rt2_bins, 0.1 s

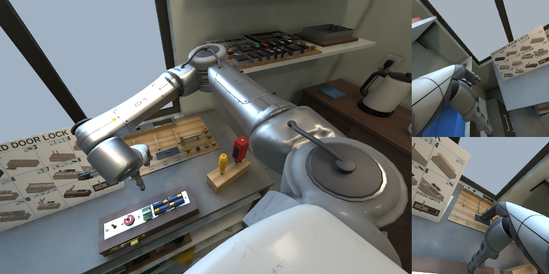R 494 -69 177, 0 0 -100, 87 -50 0, 104, tips 9 -10 133, 25 112 135, 6 112 135, -11 44 71. L 405 514 466, 0 0 -100, -100 0 0, 104, tips 9 10 133, 25 -112 135, 7 -113 135, -11 -113 131. Base. Head -39 46. Camera 117 -48 662, 54 -44 -72, -63 -78 0

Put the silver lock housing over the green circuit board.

0 134 125 127 128 128 129 37 129 131 128 128 126 128 128 125 128 128 128 128 128 128 128 128 128 128 0 128 128 128 128 128 128 128 128 128 128 128 128 128 128 128 128 128
